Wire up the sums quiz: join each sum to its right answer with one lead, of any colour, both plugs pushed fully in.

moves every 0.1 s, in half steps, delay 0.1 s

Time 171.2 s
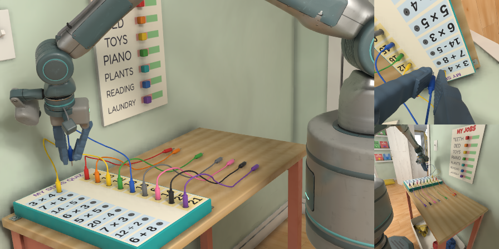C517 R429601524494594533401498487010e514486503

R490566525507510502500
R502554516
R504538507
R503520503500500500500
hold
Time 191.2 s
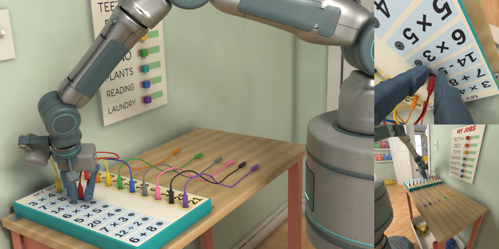C517 R433624523496592539400496498018e508499500

R501488520507500496500
R501482533512500492500
R502484531
R503490520
R503494510502500499500
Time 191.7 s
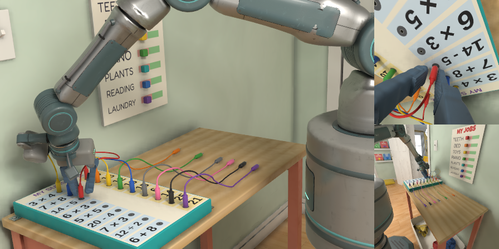C517 R433621528499589545400500498018e507501501

hold
hold
R502498501500500500482
hold
hold
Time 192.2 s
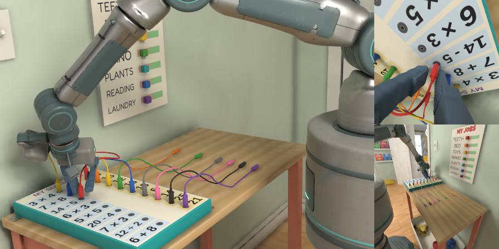C517 R433621529499589545400501498012e507501501

R502496499
R502498499
R502504499
R502514499
R502520499
R502526501
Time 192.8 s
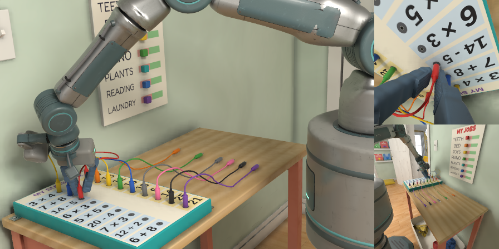C517 R433622529499589546400501498011e507502501

hold
hold
R502512499
R502506499501500502510
R502504499501500502507
hold
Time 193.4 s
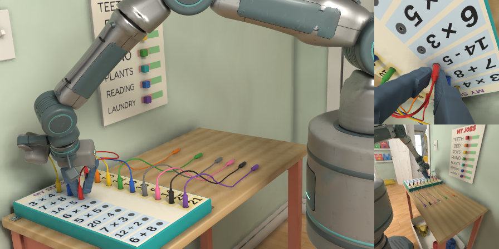C517 R433622529499589545400501497011e507502501

hold
R502492501
R502468499
R499444496498496501500
R498424494490486501500
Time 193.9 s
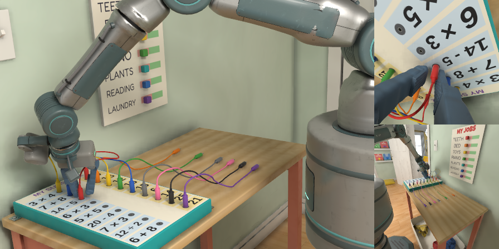C517 R433621529499589546400500497018e507501501

R500420494483476498500
R499422498479468498500
R502432501479468498500
R506442509479470498500
R512448513481470497510
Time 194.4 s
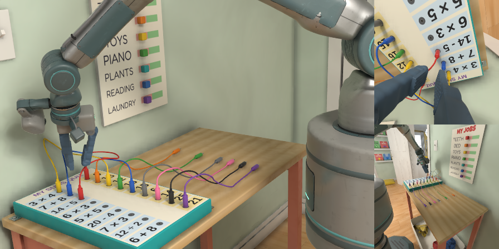C517 R432603528492594532403500477018e515484505

R518456522482472495500
R522462527484472494500
R524472535483472492500
R527480538483472492500
R530488542483472492500
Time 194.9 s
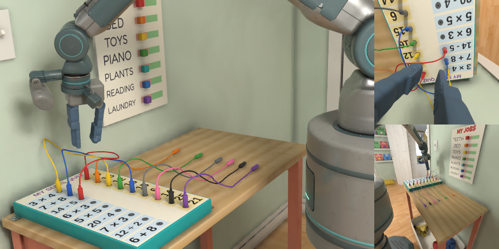C517 R436593533490598515412498453028e522475514

R532492543483470490500
R533494547482470488500
R534498549484468488500
R536498550484466486500
R538498550484464486500
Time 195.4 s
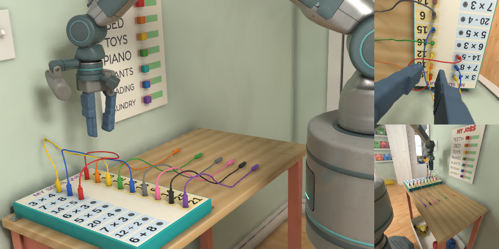C517 R444591545498600498427497432028e524475525

R542498549485464483500
R544498548487466483500
R546498546488466480500
R546498546488466480500
R549498545490464480500
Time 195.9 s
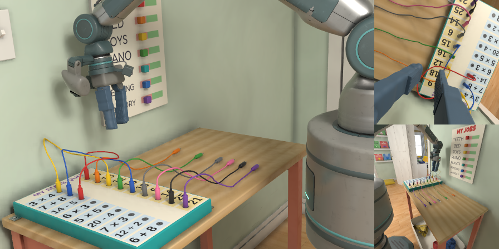C517 R455591558515598487451496413028e523481535

R553496544491466482500
R557496541492466479500
R556496539494466479500
R556498539496464478500
R558500538496464478500
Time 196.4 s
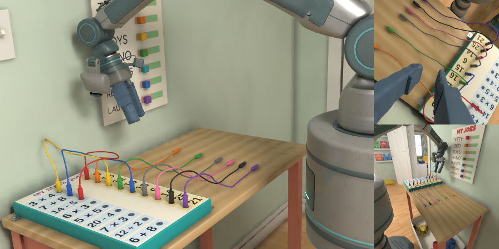C517 R468591569536592487479494402028e522487542

R558502538498466478500
R558506538500466477500
R551508542502466477500
R544512546502464479500
R538518548502464479500
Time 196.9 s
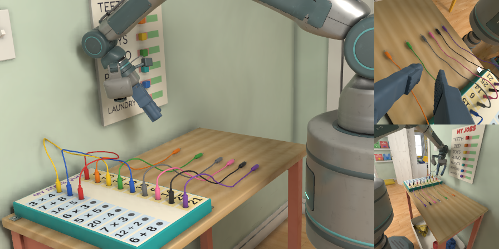C517 R482592580555583499509494401028e521491544

R534524549504466478500
R527528553506466478500
R517530555509464479500
R509534558509464481500
R506536559509464481500
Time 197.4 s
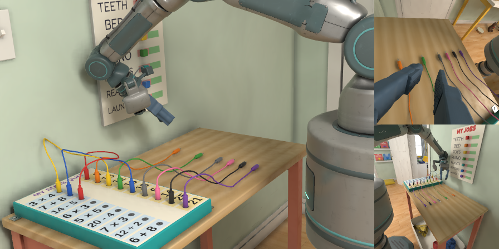C517 R489599594567571521538492408028e517500545

R504540559511464480500
R503540557514464482500
R504540553514464484500
R505540550514464484500
R507542548514464484500
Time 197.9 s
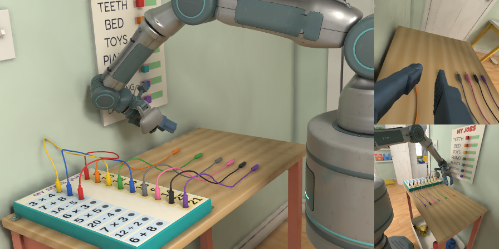C517 R490610609567556548563491423028e513512546

R510544545515464486500
R510544537515468488500
R508540531512474492500
R508536523509484495500
R509526516505492496500
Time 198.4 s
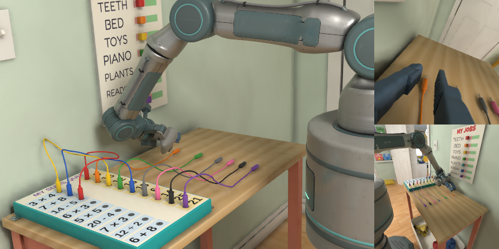C517 R492622620556541572581490442028e512522547

R504516507502496499500
hold
hold
hold
hold
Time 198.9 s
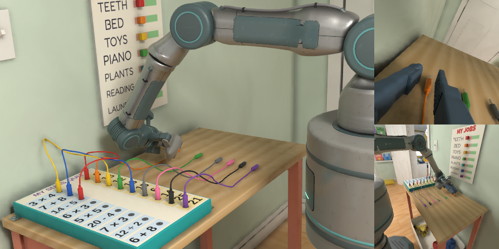C517 R492626623554539575583490445028e512525548

hold
hold
R503496495
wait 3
R501502504502494499490
R502508508502488499500
R504514507500490500500
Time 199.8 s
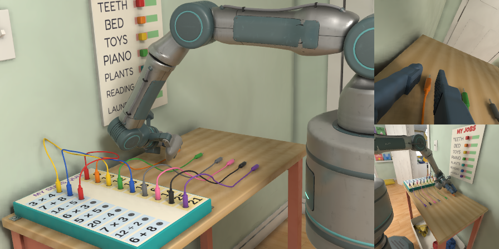C517 R492626623553539576584490446028e512525548

R504516505
R503516503
R502512501
hold
R501498498
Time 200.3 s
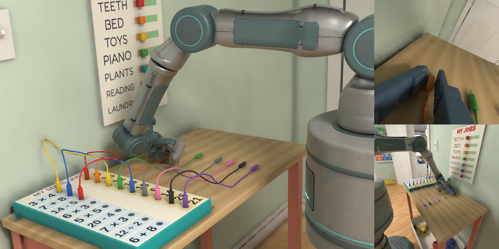C517 R493630624549539578586490450018e512528549

R501498498500500500482
hold
hold
hold
hold
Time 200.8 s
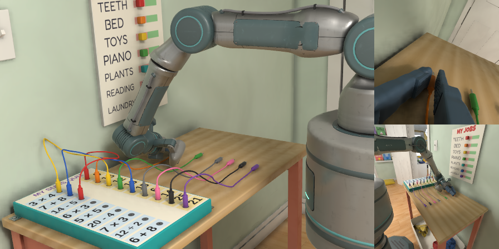C517 R493630624549539578586490450010e512528549

hold
R501480487497506503500
R498460476493512504500
R495444468490522509500
R501444465486530510500
R501444465485534512500
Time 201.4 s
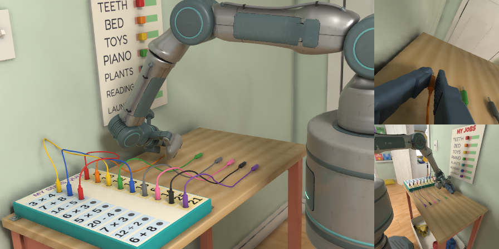C517 R492624621554543572582491444010e512522548

R502444462485536514500
R504446460488536516500
R505446459488536516500
R509444458488536516500
R511444456488536516500
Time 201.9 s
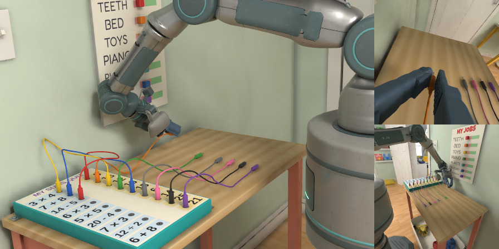C517 R493611611566558548563492423010e515510548

R510446452490534517500
R507448450490534517500
R501448452493536519500
R496452454493536519500
R489456451495536518500
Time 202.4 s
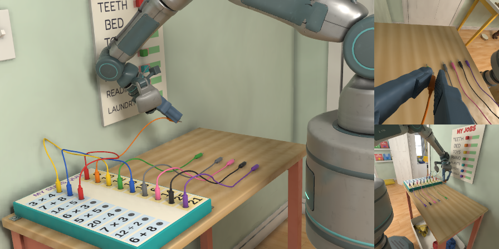C517 R494598600566572521538492408010e521496548

R484460448495534518500
R474464449497534519500
R468468451498534521500
R462474450498534521500
R460478451499534521500
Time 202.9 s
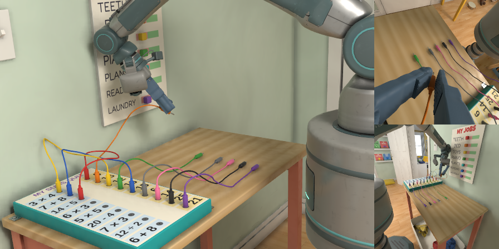C517 R489589588556583500510493401010e525487547

R459484449501534520500
R459486447501536520500
R460490445503534520500
R461490446505534519500
R462492444505534519500
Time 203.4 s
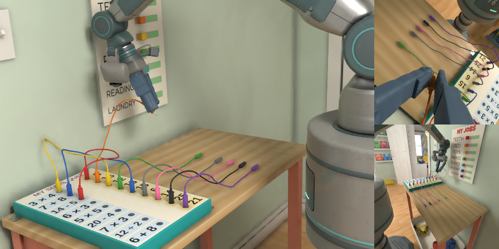C517 R478585575538591487480494402010e528480544

R464492444505534519500
R465496441507534519500
R465496441509534518500
R467498441511534518500
R469500440511534518500
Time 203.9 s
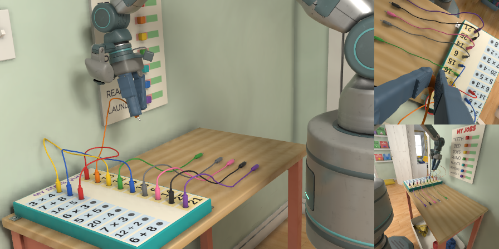C517 R468584561518597484453495412010e531472537

R469504440513534517500
R470504442513534517500
R470506442514534515500
R470506444514532513500
R471508448514530513500
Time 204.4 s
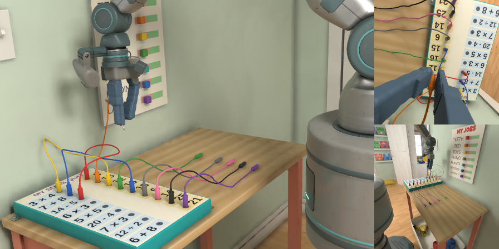C517 R459586546500600493429495430010e534465526

R474506451513530511500
R477506454515528508500
R478506458515526508500
R479508460515524508500
R481508462512524507500
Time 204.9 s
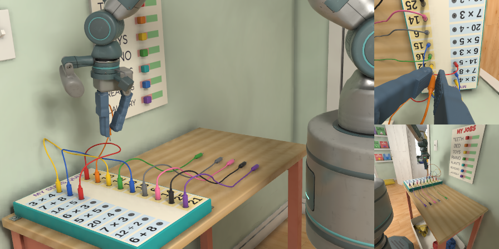C517 R452588533491599507414496450010e532464516

R482510464512524505500
R480510466514524505500
R480516466514524505500
R483522467516526504500
R483528469516528504500
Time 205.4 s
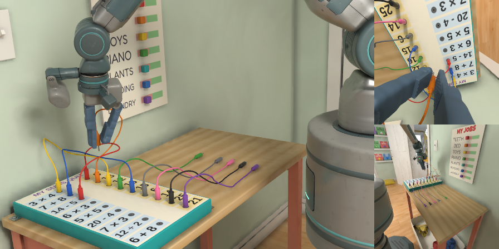C517 R447592524490597521405496469010e528467507

R484536473518528504500
R487552481518530504500
R489566489517528502500
R492572494511520501500
R496568495506510500500
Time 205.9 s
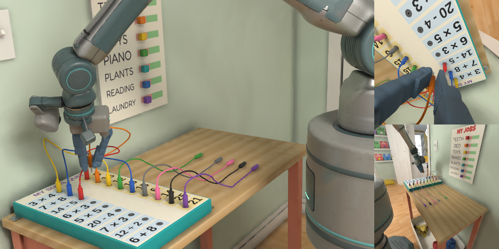C517 R443604518495593537400497493010e518480498

R501554498
R502538499
R502518499
hold
hold
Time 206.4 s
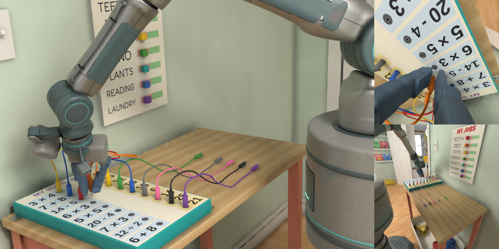C517 R442617517496592540400497497010e512490496

hold
hold
hold
R502496506
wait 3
R502510501
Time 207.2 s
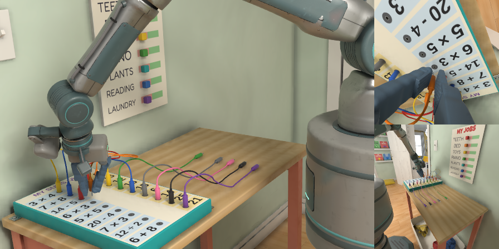C517 R442617517496592540400497497010e512490497

R502520501499500502500
R502520501
R502510501
R502510501
R502512501
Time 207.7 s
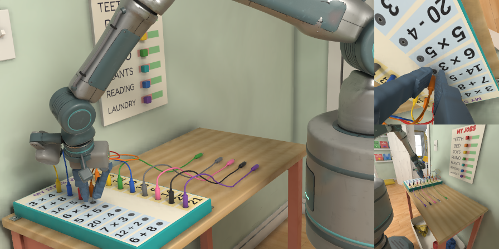C517 R442621517495592539400496497010e511492497

R502508501
hold
hold
R502508501
R502512501
R502512501
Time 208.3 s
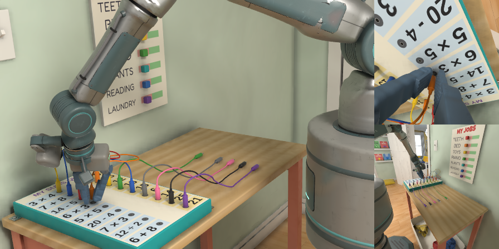C517 R442622517496592540400496497010e511493497

hold
R502502501
R502500501498500501510
R502500501498500501508
hold
R502498501500500500500
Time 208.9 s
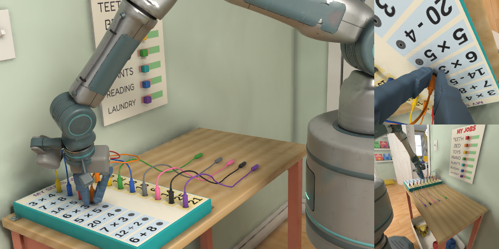C517 R442623517496592539400496497014e510494497

R503494503
R501488518507500496500
R501480533512500492500
R501484533511500495500
R501490520
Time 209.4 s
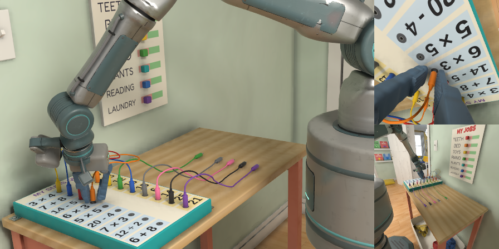C517 R442622520498590543400499497018e510495497

hold
R503496503
R502496501500500500482
hold
hold
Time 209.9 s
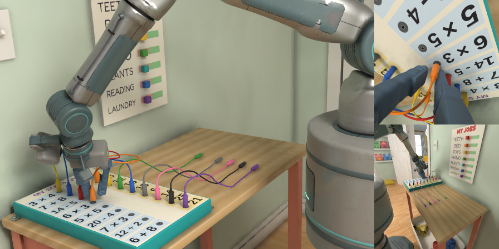C517 R442621523499589545400500497018e510494498

hold
R502500499
R502506499
R502514499
R502522501
R502528501
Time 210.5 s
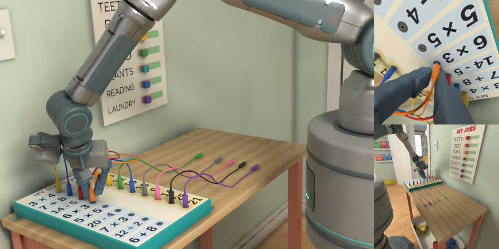C517 R442621523499589546400500497011e510495498

R502526501
hold
hold
R502512501
R502504501500502500510
R502504501500502500507
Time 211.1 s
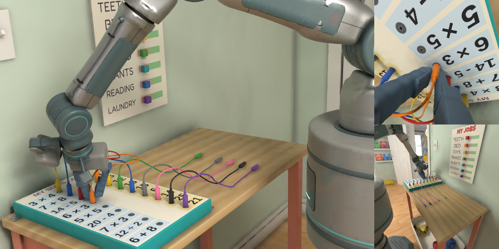C517 R442622523499589545400501497011e509496498

R502504501501500502500
hold
R504490499
R499470498
R497446497498498501500
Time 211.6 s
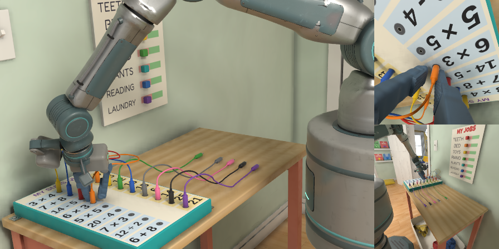C517 R441621523499589546400500497018e510495498

R497426497490488501500
R501420496484476500500
R501424498481470499500
R504436499481470497500
R507446504481472497500
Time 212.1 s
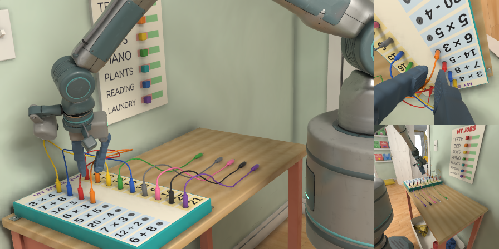C517 R441605522492593535402499481018e517482501

R511450509481472497510
R517456516482474495500
R520462521484474494500
R524470527484474494500
R527476530484476494500
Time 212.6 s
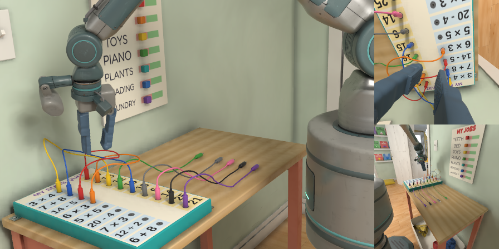C517 R444594525490598518409498458028e525471508

R530484533485476492500
R530490535485474492500
R533494537485472492500
R535496538485472490500
R538496541485470490500
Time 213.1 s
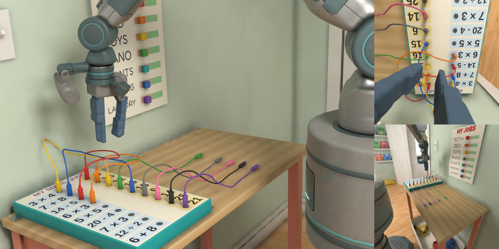C517 R451591534495600503421497439028e529467517

R539498543484470488500
R542498547486468485500
R542498547485466483500
R542498547487466483500
R542498547487468483500
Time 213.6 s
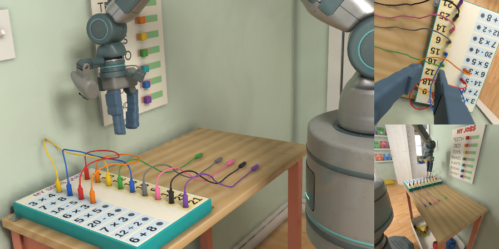C517 R461591546508599489441496419028e530469527

R544498546489468482500
R544498546489466482500
R542496549491466482500
R542498549492468479500
R542498549494468479500
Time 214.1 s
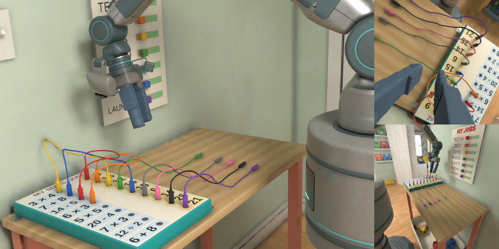C517 R472591559527595485466495406028e528475536

R542498547494466479500
R542498547496466478500
R542498547498466478500
R542502547499466480500
R542506549499468480500
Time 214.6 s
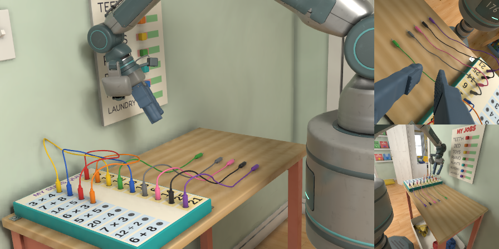C517 R482591571549587492495494400028e524483541

R542512547501468479500
R540516547502466479500
R537520546504466478500
R537524544504466478500
R536528540507466479500
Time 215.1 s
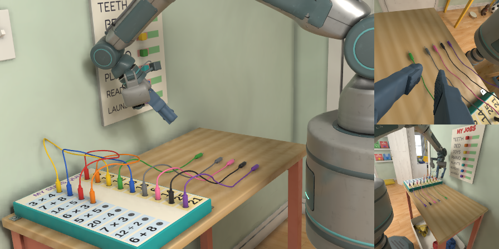C517 R492596584564576509523493403028e522490544

R534530541507466479500
R533534539507466479500
R531538537509466481500
R530538535512466482500
R528538534512466482500
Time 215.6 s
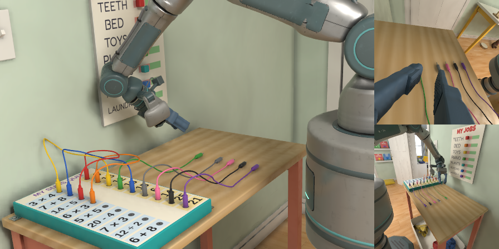C517 R500605595570563534549492413028e518497544

R528538534512466482500
R526540534512466484500
R526540534514466484500
R523542533515468486500
R521542530513472488500
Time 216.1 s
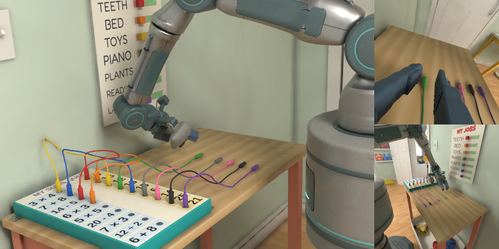C517 R507616604564547560572491431028e514504543

R519538524510476491500
R515532519507484494500
R512526513505492496500
R506514507
hold
